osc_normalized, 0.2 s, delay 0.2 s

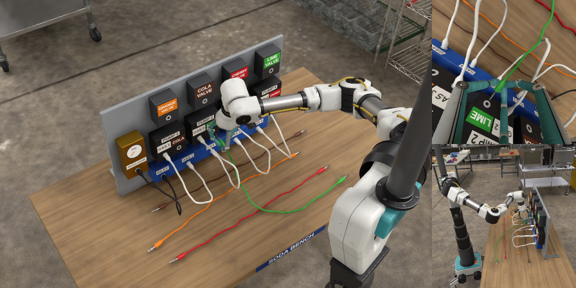R 639 -185 154, 22 -3 -97, 12 99 0, 7, tips 0 -17 199, 5 4 197, -6 3 196. Base. Camera -214 737 1492, 47 -50 -73, -73 -68 -1

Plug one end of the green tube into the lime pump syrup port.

[0.035, -0.010, 0.000, 0.000, 0.004, 0.003, 0.81, 0.000, 0.000, 0.000, 0.000, 0.000, 0.000, 0.000, 0.000, 0.000, 0.000, 0.000, 0.000]
